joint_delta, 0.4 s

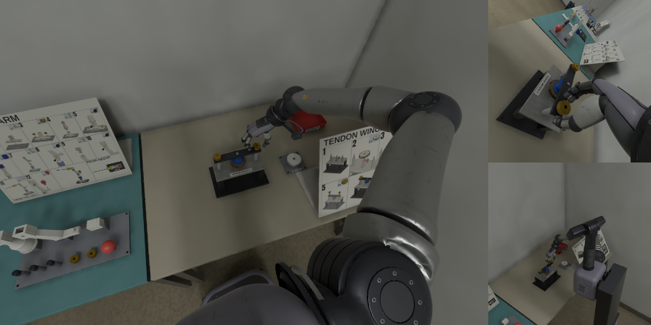R joints 109 61 43 87 145 45 100, 491 -244 172, -1 0 -100, 32 95 0, 38, tips 12 14 104, 21 64 105, 6 65 105, -8 34 55. Torso joints 844. Base. Head -24 57. Camera 114 -31 743, 49 -22 -84, -41 -91 0

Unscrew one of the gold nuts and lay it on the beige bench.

R503503498506498491509495t500504500i499495500m500496500r500500499 B500500500 E500499
